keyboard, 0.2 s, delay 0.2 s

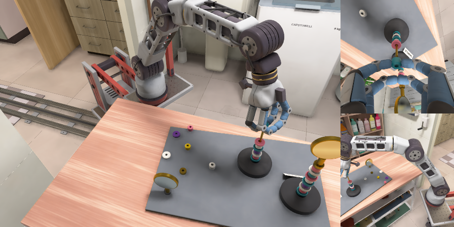R 236 552 460, 20 94 -28, 82 0 57, 15, tips 18 -16 131, 18 15 131, -18 6 127, -18 -6 127. Base. Camera 1607, -5 71 70, 100 7 0

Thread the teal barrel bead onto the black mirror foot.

> f24 x15 thumb 0 -1 1 index 0 1 1
